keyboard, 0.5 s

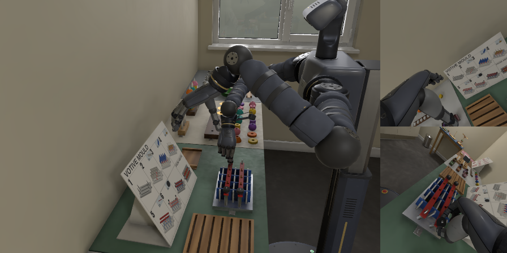R 167 723 1251, 1 100 1, -13 1 -99, 10, tips 14 29 124, 15 64 125, 7 44 66, -9 40 59, -21 40 53. L 18 387 860, 0 100 0, 98 0 -17, 96, tips 15 12 123, 21 -106 124, 4 -106 125, -13 -107 122, -28 -104 102. Base. Camera 813, 0 41 91, 100 1 0

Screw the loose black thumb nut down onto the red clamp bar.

R> e46 j1 x10 middle 0 1 -1 ring -1 1 0 little 0 0 -1
